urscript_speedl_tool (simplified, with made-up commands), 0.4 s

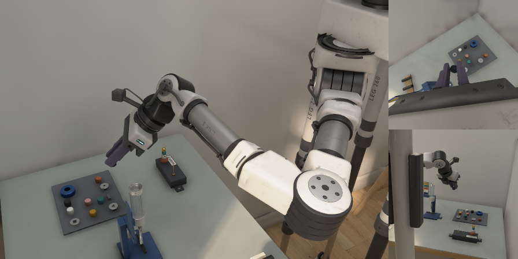R -190 520 677, -68 73 -8, -11 0 99, 17. Base. Camera 724, 0 55 84, 100 0 0

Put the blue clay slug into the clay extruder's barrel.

speedl(in_tool([-0.009, -0.129, -0.178, 0.25, 0.00, -0.27]), a=5)
rq_move(227)
set_base([0.000, 0.000, 0.000])
